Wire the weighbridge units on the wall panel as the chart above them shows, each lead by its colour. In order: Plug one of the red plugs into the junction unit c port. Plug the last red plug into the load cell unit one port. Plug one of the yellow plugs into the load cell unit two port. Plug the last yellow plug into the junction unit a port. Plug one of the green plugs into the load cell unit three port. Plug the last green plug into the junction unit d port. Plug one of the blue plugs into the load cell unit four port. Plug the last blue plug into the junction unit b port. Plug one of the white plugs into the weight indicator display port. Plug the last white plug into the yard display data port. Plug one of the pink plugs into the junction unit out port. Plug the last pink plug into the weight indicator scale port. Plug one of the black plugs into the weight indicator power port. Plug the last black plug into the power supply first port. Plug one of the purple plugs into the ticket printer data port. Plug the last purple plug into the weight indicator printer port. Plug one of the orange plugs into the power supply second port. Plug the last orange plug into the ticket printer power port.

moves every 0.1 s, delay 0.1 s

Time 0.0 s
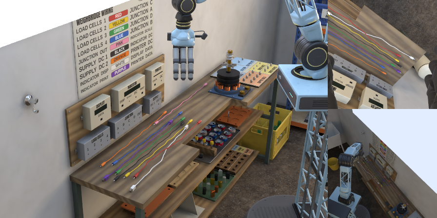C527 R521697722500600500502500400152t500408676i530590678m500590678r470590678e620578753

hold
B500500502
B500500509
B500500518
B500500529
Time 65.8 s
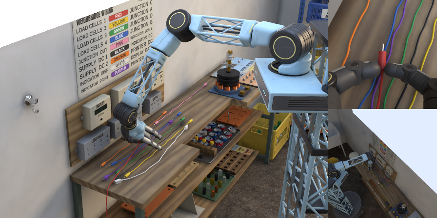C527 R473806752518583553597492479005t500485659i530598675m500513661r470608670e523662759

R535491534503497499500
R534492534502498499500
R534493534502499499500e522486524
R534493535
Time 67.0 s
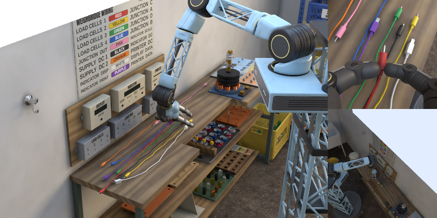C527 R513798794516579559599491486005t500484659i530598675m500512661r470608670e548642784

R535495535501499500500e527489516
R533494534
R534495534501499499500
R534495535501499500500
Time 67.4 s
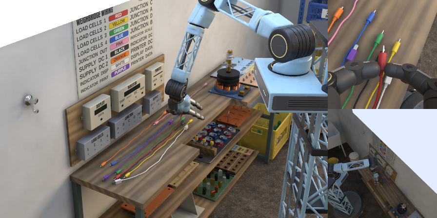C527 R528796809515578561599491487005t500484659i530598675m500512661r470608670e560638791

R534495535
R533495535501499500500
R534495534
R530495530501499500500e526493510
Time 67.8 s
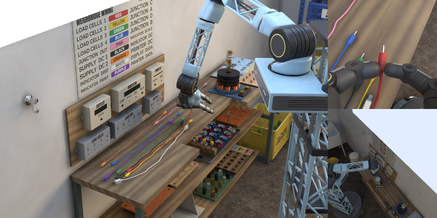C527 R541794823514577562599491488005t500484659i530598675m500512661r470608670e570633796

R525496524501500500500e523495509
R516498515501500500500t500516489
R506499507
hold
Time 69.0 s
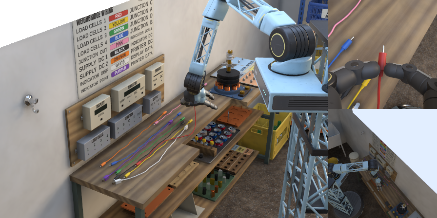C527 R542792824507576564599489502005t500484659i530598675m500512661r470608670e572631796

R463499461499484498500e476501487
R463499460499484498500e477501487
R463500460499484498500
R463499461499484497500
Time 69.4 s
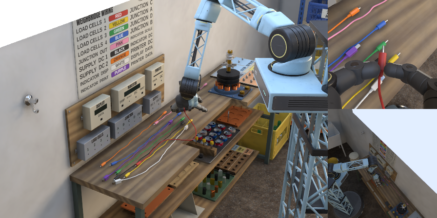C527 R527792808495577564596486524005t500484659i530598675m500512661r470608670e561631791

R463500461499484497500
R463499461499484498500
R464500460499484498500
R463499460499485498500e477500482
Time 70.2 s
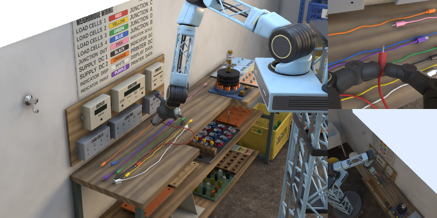C527 R497792776474579555575481563005t500484659i530598675m500512661r470608670e540631775

R463500465499485498500
R464500472499487498500
R466502485499491499500t500516488m500478486
R469503498499494500500e494504494
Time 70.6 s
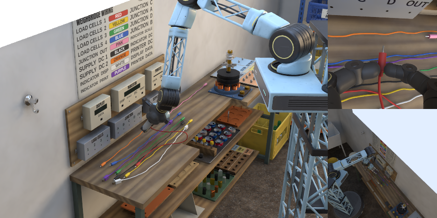C527 R482792761466581548560479577005t500484659i530598675m500512661r470608670e532630765

R475504508e497505498
R481504510e498505499
R488502507500500500500e499504500
Re499502499
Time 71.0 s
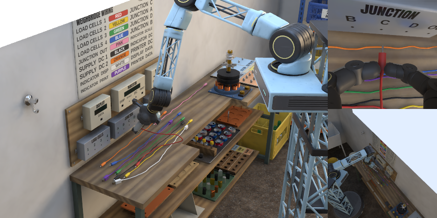C527 R471793763464581546556479581005t500485659i530598675m500513661r470608670e529632763

hold
hold
hold
hold
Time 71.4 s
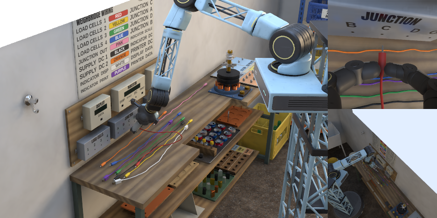C527 R470793763464581546556479580005t500485659i530598675m500513661r470608670e529632763

hold
R499500500
R497499501
R496499502
R495498502
R495499502
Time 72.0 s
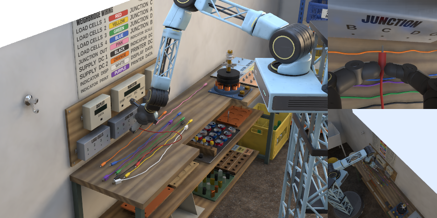C527 R469793764464581546556479580005t500485659i530598675m500513661r470608670e529632762

R495498502
R495499503
R495499503
R496500503
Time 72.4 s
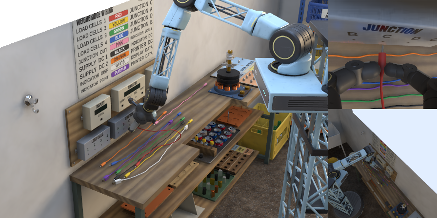C527 R467793764464581546556479580005t500485659i530598675m500513661r470608670e529631762

R498500503
R498501503
R498501503
R497500503
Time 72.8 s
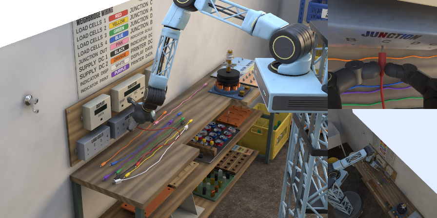C527 R466793766464581546556479580005t500485658i530598675m500513661r470608670e528632762

hold
hold
R499500501
hold
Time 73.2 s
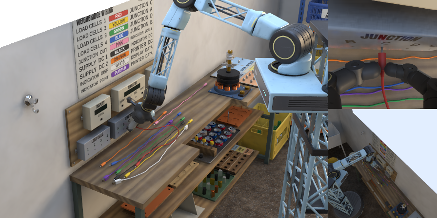C527 R465793766464581546556479580005t500485658i530598675m500513662r470608670e528632762

hold
hold
hold
R499500501502499502500t500519487m500470478
R500501501506497508500t500522485m500466474
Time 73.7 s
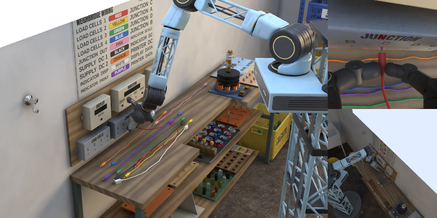C527 R465793766464581546556479580005t500485658i530598675m500513662r470608670e528632762

R500501501510496513500t500522484m500465473
R500501500511496516500
R500501499511496517500m500465471
R500502499512495517500e501538508
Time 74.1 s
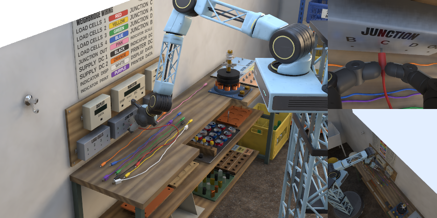C527 R465793766451570553556479580004t500486658i530598675m500514663r470608670e529639764

R501503499512495517500m500464471
R501503500512495517500
R501503499512495518500
R501503500512496517500
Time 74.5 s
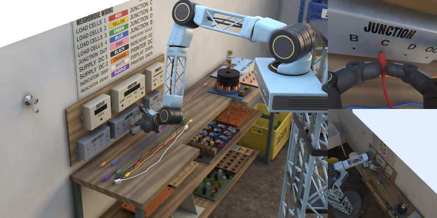C527 R465793766434548558555479580004t500486658i530598675m500514663r470608670e528654766

R501503500510497515500
R500501500506498509500
hold
hold
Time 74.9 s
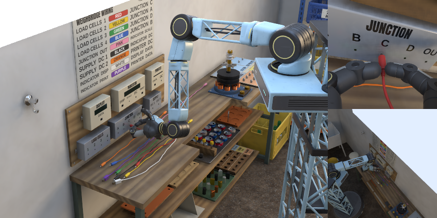C527 R465794766424526559556479580004t500486658i530598675m500514662r470608670e527668764

hold
R500500500t500521486i500501499m500465473
Rt500513492i500510494m500476483r500506495
Rt500501497i500516490m500494493r500508494
Rt500495500i500516490m500503498r500515488
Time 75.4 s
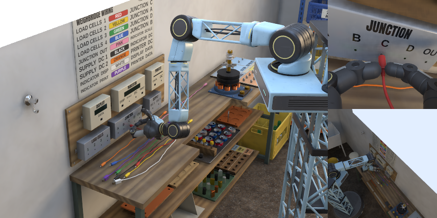C527 R465794766424526559556479580004t500486658i530600674m500514663r470608670e527668764

Rt500494500i500516489m500504498
Rt500495500i500513490m500505499r500509492
Rt500497500m500503500
Rt500499500i500504496m500501500
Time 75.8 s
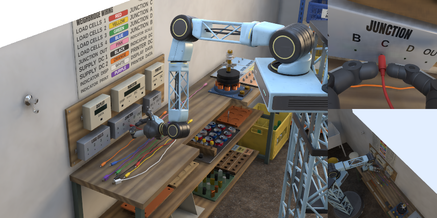C527 R465794766424526559556479580012t500481658i530621661m500516660r470622659e527668764

R501501500
R502503499t500501500i500502498
R502505499500499500500i500504496
R502505499
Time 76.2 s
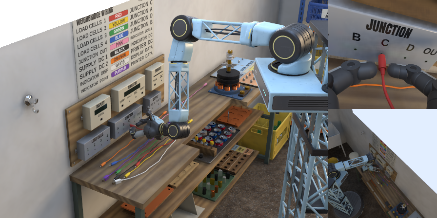C527 R466794766424526559556479580014t500480658i530621660m500518660r470624657e527668764

hold
Ri500503497
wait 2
Rt500503500i500503497m500497500
Rt500505500m500495500
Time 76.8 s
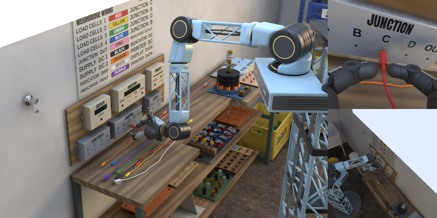C527 R466795766423526559555479581013t500481658i530621660m500518660r470624657e527670764

hold
Rt500504500m500495500
Rt500503500m500500501
Rt500505497i500503498m500489494r500498502
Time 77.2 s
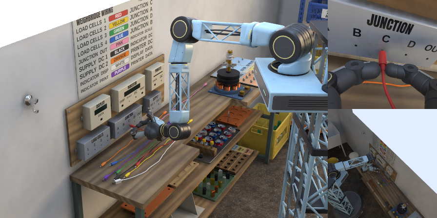C527 R466795766423526559555479581005t500485658i530620661m500514661r470624657e527670764

Rt500514491i500499500m500476484r500496504
Rt500521485i500495504m500466474r500493506
Ri500492506r500492506
Ri500492506r500492506
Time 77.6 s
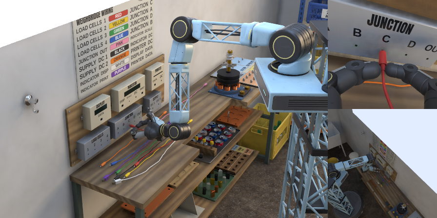C527 R466795766423526559555479581005t500486658i530618662m500514661r470620661e527670764

Ri500492506m500465473r500492506
Rt500522484i500492505r500492505
Ri500492505r500492505
Ri500492505r500492505
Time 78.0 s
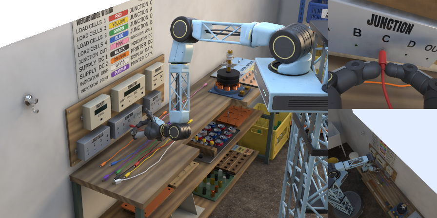C527 R466795766423526559555479581005t500486659i530608669m500513661r470610668e527670764

R499499501i500492505r500492505
R497498501r500492505
R496498502r500491504
R494499504
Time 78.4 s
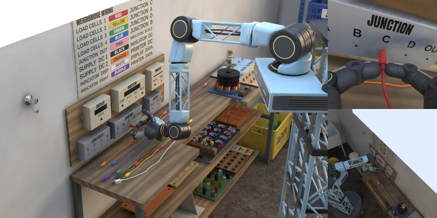C527 R466795766423526559555479581005t500486659i530600675m500513661r470601674e527669764

R493499505
R492499505
R490499506
R489499507
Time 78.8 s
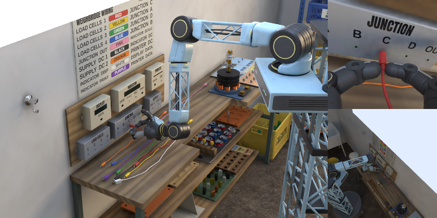C527 R466795766423526559555479581005t500486658i530599675m500514661r470595676e527669764

hold
hold
hold
hold
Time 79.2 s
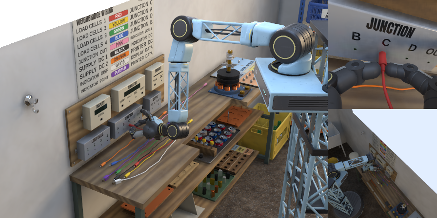C527 R464795767423526559555479581005t500486658i530599675m500514661r470595676e527669764

R495500503t500520486i500503498m500467476r500502499
R496500502t500511492i500512493m500480487r500514493
R497500502t500500498i500519487m500496497r500519490
Rt500496499m500503499r500523486
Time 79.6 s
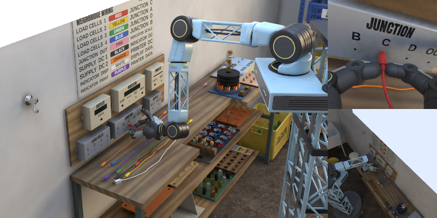C527 R464795767423526559555479581005t500485658i530606671m500514661r470602672e527669764

Rt500495499i500512491m500504499r500518487
Rt500495500i500510492
Rt500497500m500503500r500505495
Rt500500501m500501500r500503497
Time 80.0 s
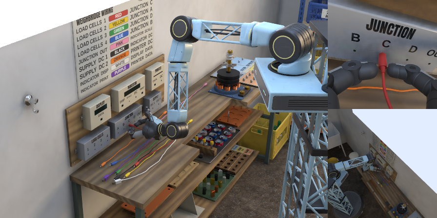C527 R464795768423526559555479581013t500481657i530623659m500517660r470622660e527669764

Rm500499500r500504496
hold
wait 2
R506492494
R512484488
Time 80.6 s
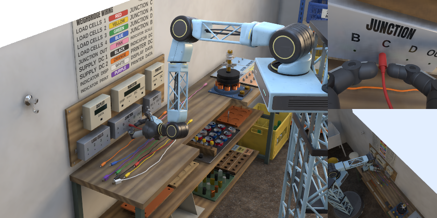C527 R464795767423526559555479581012t500481658i530624657m500516660r470622660e527669764

R517477483500498499500
R517477481500495497500
R514481479501490494500
R509486478501485492500
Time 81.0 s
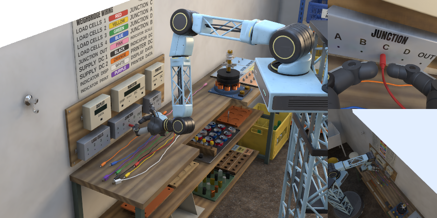C527 R470786760422528555551478583012t500481658i530624657m500516660r470622659e527661764

R506492477501482491500
R505495477501482491500
R505498476500482490500
R505498476500481490500
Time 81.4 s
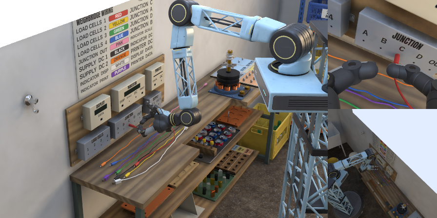C527 R473784751415538536526471592012t500481658i530625657m500516660r470622659e525650761

R505498477500481490500
R505499477501481490500
R504499477501482490500
R504499476500482490500
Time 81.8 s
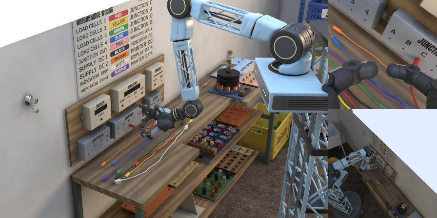C527 R475783741414549514498468595012t500481658i530625657m500516660r470622659e523639757

R504498476500482490500
R505499477500481489500
R504499476501481489500
R504499476501482489500
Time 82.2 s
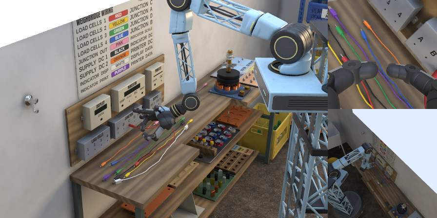C527 R477783730421561494469470590012t500481658i530625657m500516660r470622659e522629752

R503501478500482490500e498480486
R502504480500481490500e500485491
R502510483500481490500e500491495
R501512486500482490500
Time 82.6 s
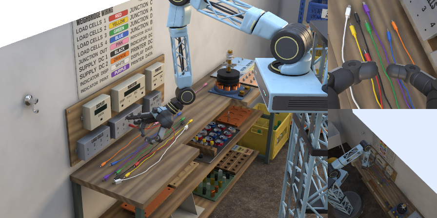C527 R479785721434571476444475579012t500481658i530625657m500516660r470622659e521622747

R501517489500482489500
R500520491501482489500
R498524494501482490500e496514501
R497526495500483491500e487518488
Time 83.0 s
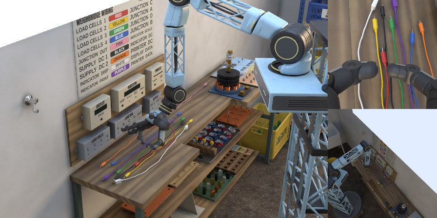C527 R480792716453580462423483562012t500481658i530625657m500516660r470622659e521622747

R493530498500486492500e484523484
R489531500501490495500
R488528503
R489521504500499499500
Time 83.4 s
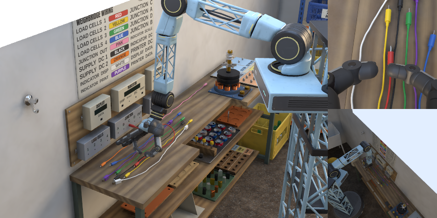C527 R476804716467584456412490547012t500481658i530625657m500516660r470622659e516631743

R493512503
R497505501
hold
hold
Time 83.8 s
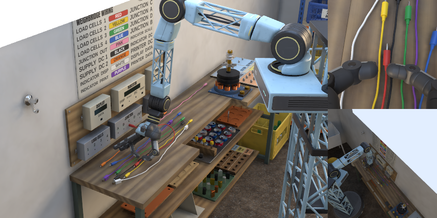C527 R474809717468584456412491547012t500481658i530625657m500516660r470622659e514638742

R496503500499500499500
R492507501498499497500
R492510501498499496500
R495511500
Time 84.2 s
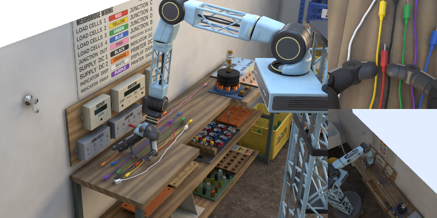C527 R472811717470584454412494547012t500481658i530625657m500516660r470622659e514639741

R498510499
R500508501
R501505500r500502498
Rr500502498
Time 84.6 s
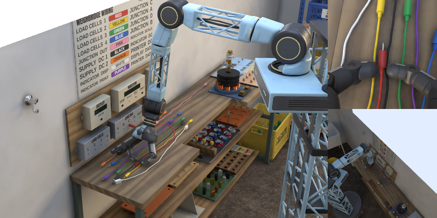C527 R471814717471584454411495546012t500481658i530625657m500516660r470623658e512643739

Rr500504497
Rr500504496
Rr500503497
R500501500r500499500
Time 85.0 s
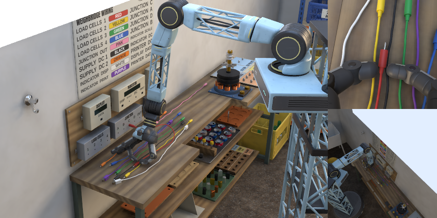C527 R471814717471584454412495546012t500481658i530625657m500516660r470627655e512644739

Rt500504500m500497501r500498502
Rt500505500m500496501
Rm500495500
Rt500504500m500495500
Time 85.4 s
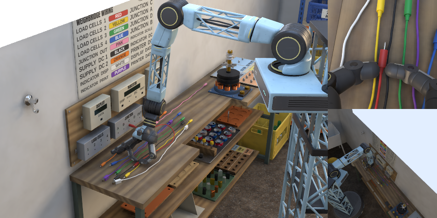C527 R471814717471584454412495546006t500484658i530625657m500514661r470627655e512644739

Rt500501499m500496498r500497502
Rt500506496i500497502m500489494r500493506
Rt500511493i500493506m500482489r500493506
Rt500512492i500492506m500480487r500493506
